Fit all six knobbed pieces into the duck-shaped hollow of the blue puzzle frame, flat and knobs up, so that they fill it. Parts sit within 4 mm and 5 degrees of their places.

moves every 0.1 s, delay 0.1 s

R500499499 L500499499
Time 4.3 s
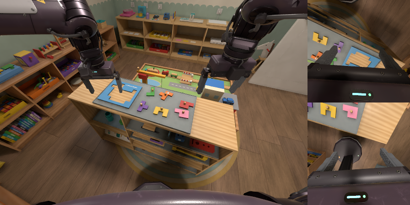C549 R555576325500600500600500504110e599500264 L448590339500600500400500497110e406506277

B502500496
B508499484
R500500499 B516498468
L501501501 B523497454
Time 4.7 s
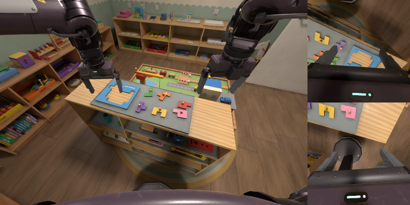C549 R555576325501600500600499504110e599500265 L449589340500600500400500497110e406506277

B529496444
B533495436
B534494432
R501499497 B533494432
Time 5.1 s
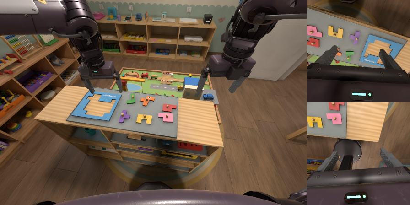C549 R555577325500600500600500504110e598500264 L449590339500600500400500497110e405506273

B531495436
B528496444
B523497455
B518497466
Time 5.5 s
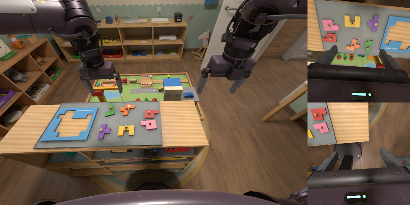C549 R554577325500600500600500504110e596501265 L448589339499600500400499497110e403506276

B510499483
hold
hold
hold
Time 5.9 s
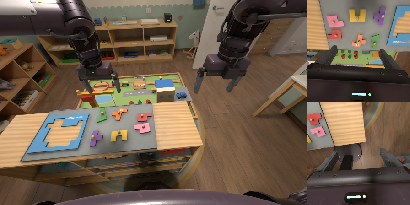C549 R552577326500600499600500504110e594500267 L445590340500600499400500496110e403507279

hold
hold
hold
hold
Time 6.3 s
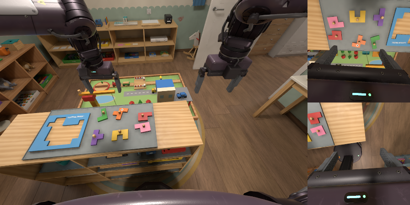C549 R552577327500600500600500504110e594500268 L446589341500600500400500497110e403507281

hold
hold
R499501500 L500502500500500500460
L503507502500500500460
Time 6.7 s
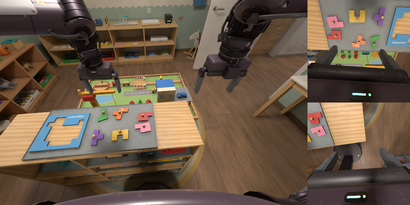C549 R552576327500600500600500504110e595500268 L446590341500600500400500496110e403507280

L506514504500501500460
L513524506500502500500
L520534508500502499500
L525544509500503499460
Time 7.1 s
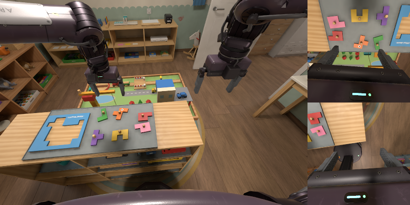C549 R552577327500600500600500504110e594500268 L451597342500600500400500498096e405510284

L529549510500503500460e519528530
L531551510500503500460e521536532
L531552511500504500460
L530552511501504499500e528536526
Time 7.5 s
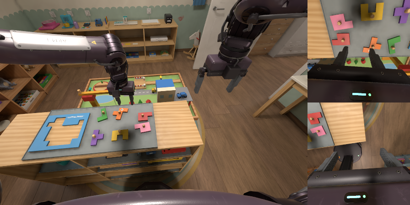C549 R552576327500600500600500504110e594500268 L464618346500600499400500503047e412522296

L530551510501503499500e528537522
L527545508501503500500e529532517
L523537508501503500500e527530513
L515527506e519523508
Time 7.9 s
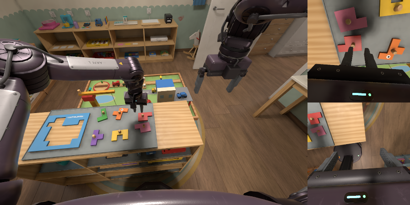C549 R552577327500600500600500504110e594500268 L477639350500600500400500508029e423538305

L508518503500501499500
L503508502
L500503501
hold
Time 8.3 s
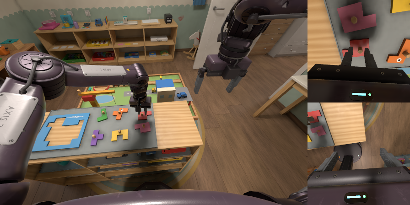C549 R552577327500600500600500504110e594500268 L481645351500600500400500510029e428545308

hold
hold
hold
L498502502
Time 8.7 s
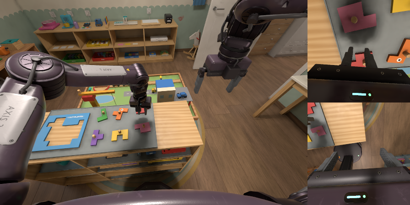C549 R552577327500600500600500504110e594500268 L481645351500600500400500510029e428545308

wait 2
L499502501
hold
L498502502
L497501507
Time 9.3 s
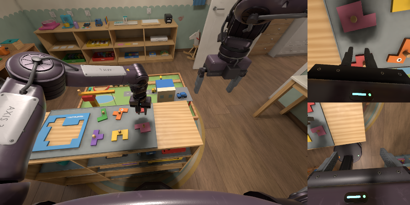C549 R552577327500600500600500504110e594500268 L480646351500600500400500510029e428545308

L495501515
L491501528
L488501537
L489502531
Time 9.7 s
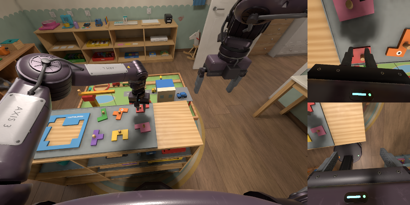C549 R552577327500600500600500504110e594500268 L478645361500600500400500510029e431547308

L493503519
L496510509
L499518503500500501493
L499518501
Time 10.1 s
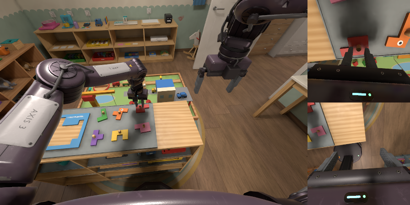C549 R552577326500600500600500504110e594500268 L475648367500600500400500510029e437550309

L499514501
L499508501
hold
hold
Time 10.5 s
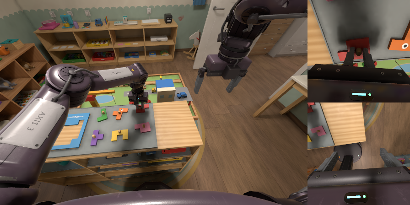C549 R552577327500600500600500504110e594500268 L475653367499600500400499510022e439554309

L499501500500500499478
hold
L499502501500500500500
hold
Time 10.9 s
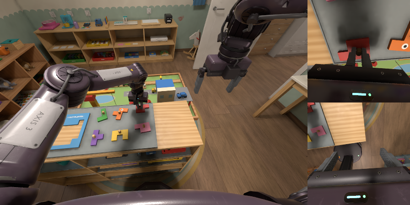C549 R552577327500600500600500504110e594500268 L475653367500600500400500510013e439554309

hold
hold
L499492501
L498482501e501483499
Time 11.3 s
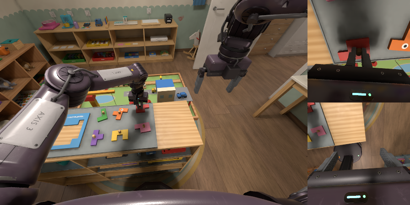C549 R552577327500600500600500504110e594500268 L475652367500600500400500510013e439554309

L492476499500502500500
L485476495499506500500
L472482490499510500500
L460490485500515500500
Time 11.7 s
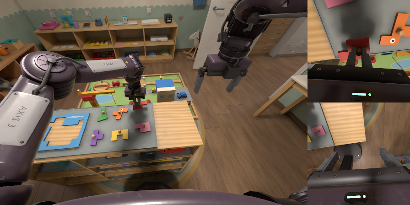C549 R552576326500600500600500504110e594500268 L471641366500600500401500516013e433545308

L449497481500519500500
L442500478499522500500e451489483
L440502477499523500500e449497479
L440502478500523500500e452498475
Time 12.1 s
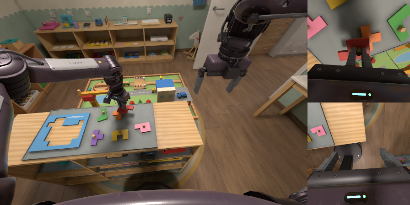C549 R552577327500600500600500504110e594500268 L448640357500600500411500545013e412540302

L440502477499523500500e456499472
L440501477499523500500e459501469
L439502478500523500500e461504466
L439502477500523500500e465503464
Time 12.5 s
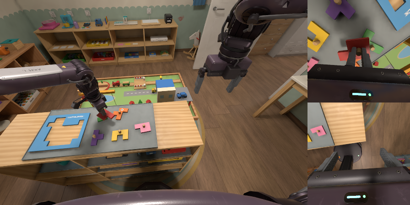C549 R552577327500600500600500504110e595500268 L421640346500600500432500573013e391540289

L440501478499523500500e471501465
L440502478499523500500e474507465
L440502478500523501500
L440502477500523501500
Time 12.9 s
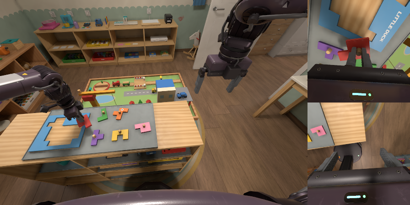C549 R552577327500600500600500504110e595500268 L395640336500600500462500592013e377543273

L440502477500523500500
L441502478500523500500
L446502481500520500500
L455503484499517500500
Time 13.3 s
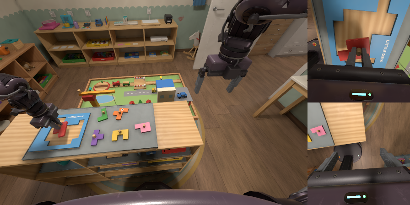C549 R553577327500600500600500504110e595500268 L369640325500600500495500600013e369546259

L469505489499512501500e495508486
L481509494500507501500e497509491
L490518498500504500500e498507495
L497525501e500506501
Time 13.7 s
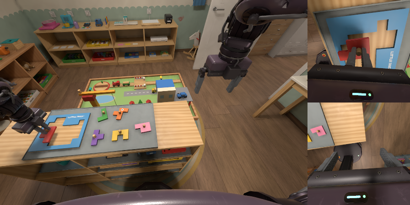C549 R553577327500600500600500504110e595500268 L357642321500600500511500599013e368549254

L499518502e499506499
Le498503494
hold
hold
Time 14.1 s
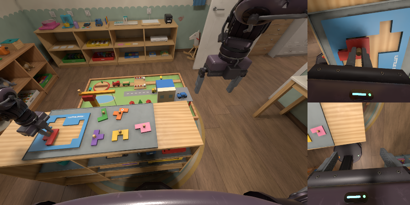C549 R553577327500600500600500504110e595500268 L357648320500600500512500599013e368551255

L499506501
L498510501
L497510500
L497508500
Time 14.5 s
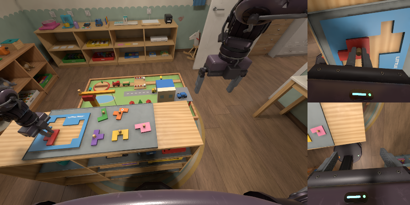C549 R553577327500600500600500504110e595500268 L357650320500600500512500599013e368552256

L498506500
hold
hold
L499502501500500500516
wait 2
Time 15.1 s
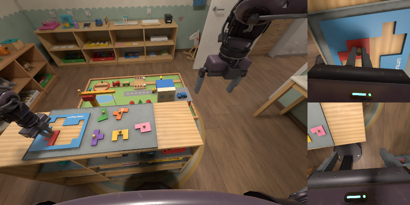C549 R553577327500600500600500504110e595500268 L356651320500600500512500599013e368552256

hold
hold
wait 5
L499503502
hold
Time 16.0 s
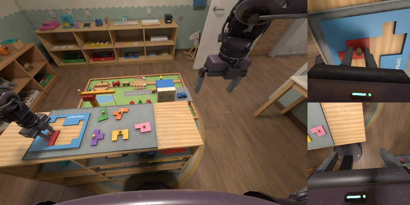C549 R553577327500600500600500504110e595500268 L357651320500600500512500599029e368552255

hold
hold
L499492501
L500483501
